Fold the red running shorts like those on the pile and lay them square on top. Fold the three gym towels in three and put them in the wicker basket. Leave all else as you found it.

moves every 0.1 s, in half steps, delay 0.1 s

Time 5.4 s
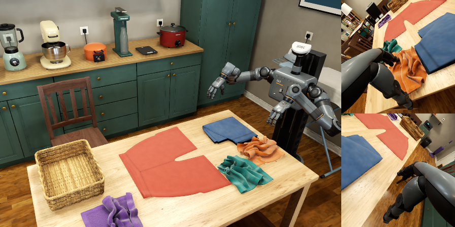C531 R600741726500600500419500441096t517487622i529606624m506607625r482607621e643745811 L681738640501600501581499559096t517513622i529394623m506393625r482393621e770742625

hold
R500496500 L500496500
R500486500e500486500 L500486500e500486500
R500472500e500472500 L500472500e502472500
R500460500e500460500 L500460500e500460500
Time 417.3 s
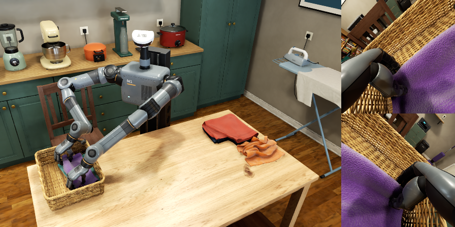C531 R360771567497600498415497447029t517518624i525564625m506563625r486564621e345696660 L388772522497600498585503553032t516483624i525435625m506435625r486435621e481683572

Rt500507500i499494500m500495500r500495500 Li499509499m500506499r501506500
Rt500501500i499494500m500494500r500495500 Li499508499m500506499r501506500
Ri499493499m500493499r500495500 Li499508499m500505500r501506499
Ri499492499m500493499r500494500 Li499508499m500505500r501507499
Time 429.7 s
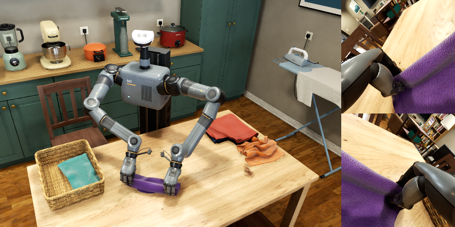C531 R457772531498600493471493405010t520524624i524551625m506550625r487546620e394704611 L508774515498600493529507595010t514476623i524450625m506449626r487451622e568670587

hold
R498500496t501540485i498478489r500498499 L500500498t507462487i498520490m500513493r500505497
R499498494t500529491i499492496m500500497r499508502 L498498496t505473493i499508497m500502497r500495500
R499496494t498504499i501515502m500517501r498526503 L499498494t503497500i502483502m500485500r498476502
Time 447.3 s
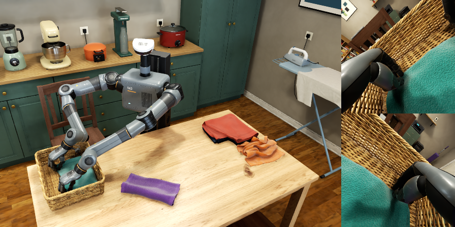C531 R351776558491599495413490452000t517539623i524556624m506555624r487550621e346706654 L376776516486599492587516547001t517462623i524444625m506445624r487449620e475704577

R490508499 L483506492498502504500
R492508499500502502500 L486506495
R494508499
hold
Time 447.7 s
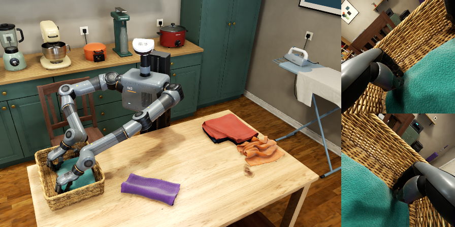C531 R350776557491599495412489453000t517539623i524556624m506555624r487550621e346706654 L373776515484598491587519546001t517462623i524444625m506445624r487449620e469708583

L498506498
hold
hold
hold
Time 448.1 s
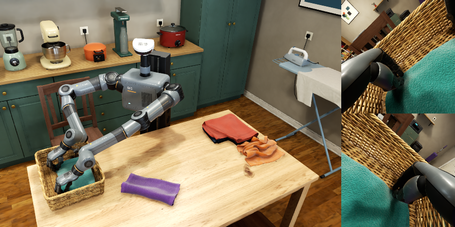C531 R350776557490599495412489453000t517539623i524556624m506555624r487550621e346706654 L372776515484598491587519546001t517462623i524444625m506445624r487449620e467709584

R498498500t499497500i500502500m500503500r500503501 L498496498t500502501i500498501m500498501r500498501
R498488500t499489501i501510501m500511501r499513502 L498484498t500510501i501490501m500489501r499488502
R500474500t499480501i502519501m500515501r498523501e496480502 L502472500t500519500i502483500m500484500r498476501
R506458503t500479500i502519500m500518500r498525500 L506460503t500520500i502481500m500481500r498476499e536452463
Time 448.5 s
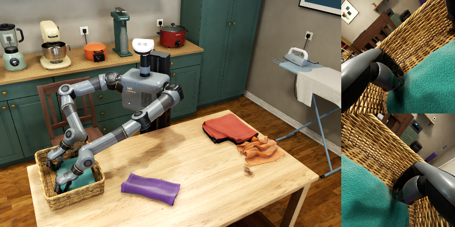C531 R349775557490599495412489453007t517536624i525559624m506559624r487555622e346706654 L372775515484598491587518546007t517465624i525441625m506441625r487446622e469707582

R512446503500498498500m500514500r499516499 L514446505500498498500m500486500e531438465
R518442506502496496500 L517442508505496494500i501493500
R521442510502494496500i500502500m500503500 L521442510505494492500
R527444513502494496500 L525444514505494490500
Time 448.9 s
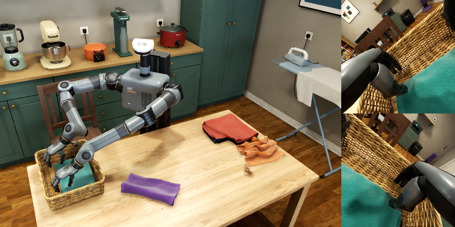C531 R351765558491600496413490452045t517516624i526577624m506578625r485578621e344700656 L374765515486599492586516547045t517484624i526423625m506422625r485422621e476696575

R533446517502494496500 L532444519507494491500
R538448520503494494500 L538448522507494491500e539436488
R538456520502496496500 L538456522505496492500e537440491
R534466519502496496500 L534464519505496492500
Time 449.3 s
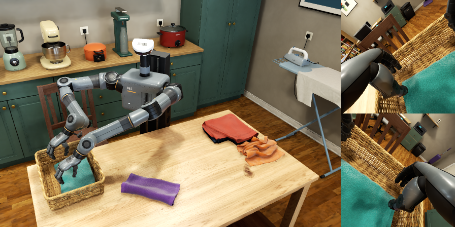C531 R358753562495600497415494448047t517515624i526578625m506578625r485578621e343695659 L381753519493600495585509552047t517485624i526422625m506421625r485422621e484682571

R527476515 L527476515
R519484510502498498500 L517484510502498496500
R510492505 L510492505
hold
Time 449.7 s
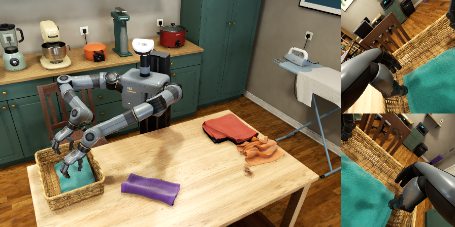C531 R364747565496600498416496446047t517515624i526578625m506578625r485578621e343693660 L387747522497600497584504554047t517485624i526422625m506421625r485422621e490674570

R500500500
R500500500
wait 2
R500496500 L500496502
R500488500e500482500 L500488502e498488500
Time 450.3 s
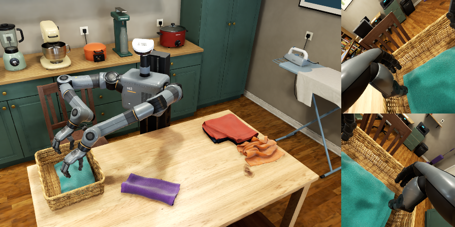C531 R365747565497600498416496446047t517515624i526578625m506578625r485578621e343693660 L388747523497600498584504554047t517485624i526422625m506421625r485422621e490674570

R500476500e500468500 L500476500e498474500
R500464502e500460502 L500462500e498462500
R502454502e500458502 L502452500e500456500
R502446500e500456502 L500446500e502456500
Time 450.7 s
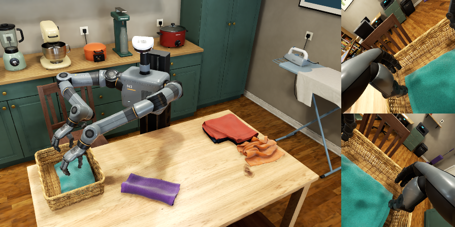C531 R365742565497600498416496446047t517515624i526578625m506578625r485578621e343687660 L387742523497600498584504554047t517485624i526422625m506421625r485422621e490669570

R500452500e500458500 L500452500e500458500
R500458500e500460500 L500458500e500460500
R500462500e500462500 L500464500e498462500
R500460500e500460500 L500462500e500462500
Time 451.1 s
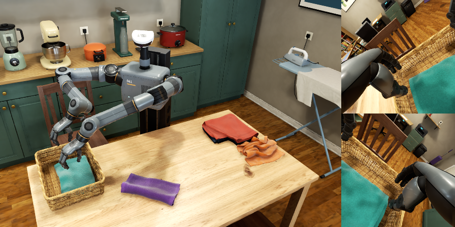C531 R365732565497600498416496446047t517515624i526578625m506578625r485578621e343678660 L387732523497600498584504554047t517485624i526422625m506421625r485422621e490660570

R500462500e500462500 L500462500e500462500
R502462500e500462500 L500460500e500460500
R502460500e500460500 L500458500e500458500
R500456500e500456500 L502456500e500458500
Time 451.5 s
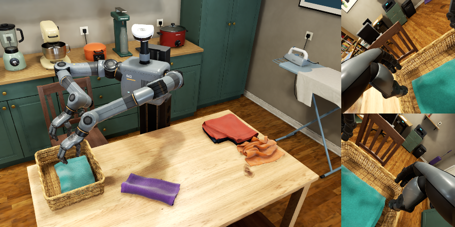C531 R365723565497600498416496446047t517515624i526578625m506578625r485578621e343669660 L387723523497600498584504554047t517485624i526422625m506421625r485422621e490651570

R500464500e500462500 L502464502e500464500
R500470500e500468500 L500470502e498470500
R500472500e500470500 L500470500e498470500
R500470500e500470502 L500470498e498470500
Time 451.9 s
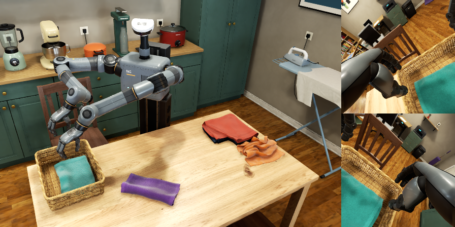C531 R365716565497600498416496446047t517515624i526578625m506578625r485578621e343661660 L388716523497600498584504554047t517485624i526422625m506421625r485422621e490643570

R500470500e500470502 L500470500e500470500
R500470502e500470502 L500470502e500470498
R500474500e500468500 L500474502e498468498
R502484500e500478500 L500484500e496476500
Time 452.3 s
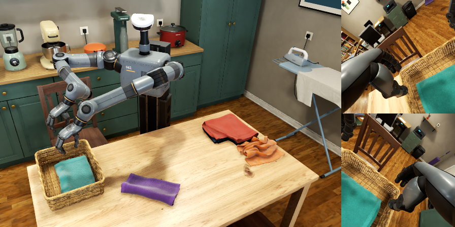C531 R365709565497600498416496446047t517515624i526578625m506578625r485578621e343655660 L387709523497600498584504554047t517485624i526422625m506421625r485422621e490637570

hold
hold
hold
hold
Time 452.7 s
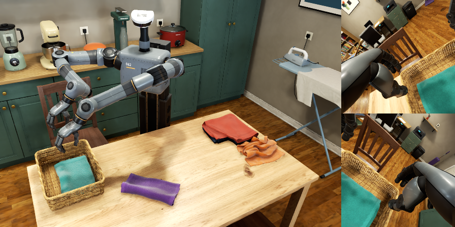C531 R365707565497600498416496446047t517515624i526578625m506578625r485578621e343652660 L387707523497600498584504554047t517485624i526422625m506421625r485422621e490634570

hold
R510500499500496500500t500506500i500495500m500495500r500495500 L514500501500502500500t500494500i499506500m500505500r500504500
R520502496500490500500 L528502501500504498500
R535504495500484500500i500495500m500495500r500495500 L544504498500508498500t500494500i499506500m500505500r500505500
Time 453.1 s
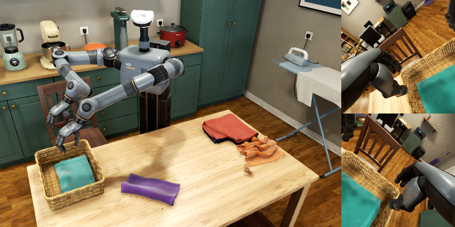C531 R366707565497600498417496444042t517517624i526575625m506576625r485576621e343652660 L389707523497600498584504553041t517482624i526425625m506424625r485424621e491634570

R547504494500478500500t500503500i500499500m500499500r500496500 L556504499500510500500t500496499i500503499m500501499r500504500
R559508491502472500500t501513498i499493499m500496499 L572506501502512500500t501488497i499508498m500504499
R567510490502468500500t500501500i500499500m500499500 L582510502502514498500t500499500i500500499m500502500e573488491
R569512490500466498500t501510498i499493499m500495499 L586514500502516498500t500503501i500498501e575490495
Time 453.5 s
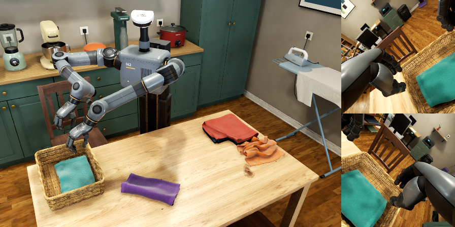C531 R376709564497600498428497430028t517526623i526570624m506572624r485571621e343654658 L402708523498600498588503547026t517473622i525432624m506428624r485428621e502632567

R567514490500466498500t499495501i500502501m500500501 L582514502500516498500e573498497
R563516492500468498500 L582516504500516498500e572500501
R563516492502466498500m500502500 L580514503502516498500e568504502
R563518490502466500500i500501500 L580518501502516498500e566510504
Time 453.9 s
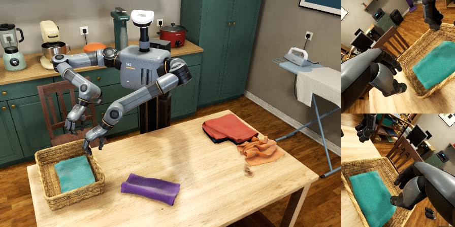C531 R391712562498600498448498415030t517524624i526570625m506571625r485571621e345656654 L420712523498600498593502536033t517478624i526429625m506428624r485428621e518630566

R563518490500466500500 L578520501500516498500e564510508
R561522492500468498500 L578522503500514498500
R559522491500466498500e510510479 L576520503502514498500
R557522491500466498500e510508479 L574522505502516498500
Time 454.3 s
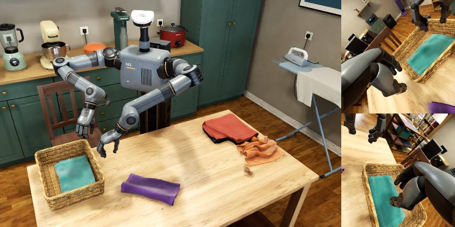C531 R404716560499600499471499404032t516522624i526571625m506571624r485571621e347659649 L437716524499600499597501525033t517478624i526429625m506428624r485428621e532632568

R555522491500466500500 L574524505502516498500
R555524491500466500500 L572524505500516498500
R555524491502468498500 L570524505500516498500
R553524491502468498500 L568526506500516498500
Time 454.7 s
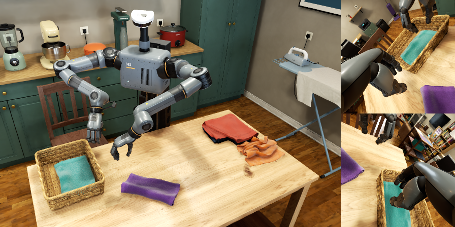C531 R416721558499600499496499400032t516522624i526571625m506571624r485571621e349662644 L453721525499600499599501513033t517478624i526429625m506428624r485428621e544637571

R551524491500466498500 L568526508502516498500
R549526491500466500500 L566526508502514498500
R549528491500466500500e519506474 L564528506500510498500e530506519
R549528491500466500500e519506474 L564530508500510500500e527506517
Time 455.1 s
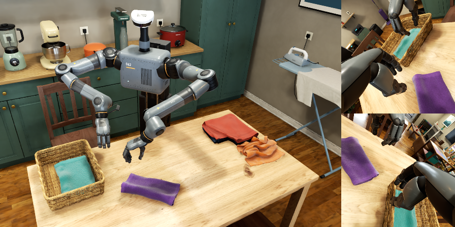C531 R426726556500600500518500402032t516522624i526571625m506571624r485571621e353665639 L465726526500600500600500504033t517478624i526429625m506428624r485428621e553641575

R547532492500468500500e521510474 L564534508500510500500
R547534492500468498500e520512476 L562534508500510500500
R545536492500466498500e523508474 L562538508500510498500
R545536492498466500500e525506472 L560540508500510498500
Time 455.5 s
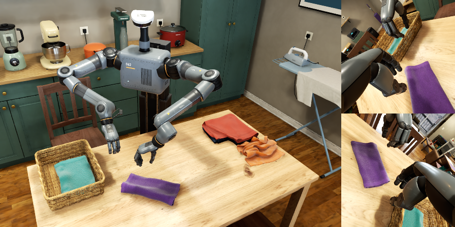C531 R438734554500600501544500410032t516522624i526571625m506571624r485571621e357667633 L481734528500600500600500495033t517478624i526429625m506428624r485428621e559643579

R543538492498466500500 L560540508502512500500
R543540492500468500500 L559542510502512500500
R543542492500468500500 L557544509500510500500
R541544492500466500500 L555546509500510500500
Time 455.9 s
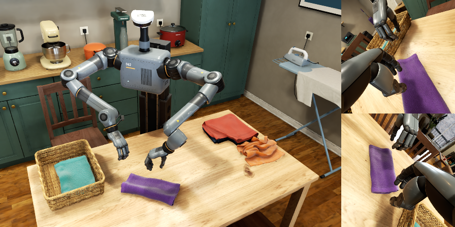C531 R447742552500600500565500424032t516522624i526571625m506572624r485571621e363668626 L493743530500600500599500487033t517478624i526429625m506428624r485428621e563646581

R539544492500466500500 L555548509500510498500
R537546491500468500500 L551550509500510498500
R537546491498468500500 L551552511500510500500
R535548491500466500500 L551552511500510500500
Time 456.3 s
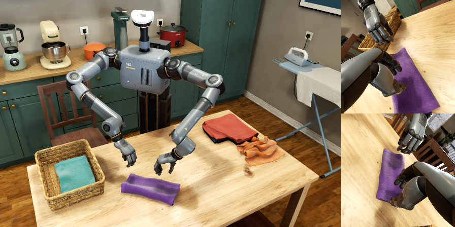C531 R455753550500600500582500443032t516522624i526571625m506572624r485571621e372668618 L505753532500600500598500480033t517478624i526429625m506428624r485428621e565651583

R535548491500466500500 L547550510500510500500
R531544493500470500500 L541546510500508500500e494518495
R524538496500476500500 L533540509500508500500e496516498
R516528498500482500500 L524528506e494516495
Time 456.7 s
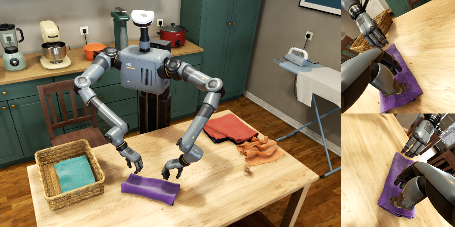C531 R463762549500600501593500463032t516522624i526571625m506572624r485571621e384672613 L515764534500600500596500473033t517478624i526429625m506428624r485428621e565656583

R510520499498488500500 L518520506500504498500e498512500
R504508498498494500500 L510508503
hold
hold
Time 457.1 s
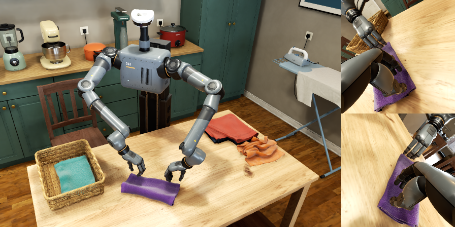C531 R465766548501600500596499471032t516522624i526571625m506572624r485571621e389676613 L518767535500600500596500470033t517478624i526429625m506428624r485428621e564658583

L498500500
hold
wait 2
R500498502
hold
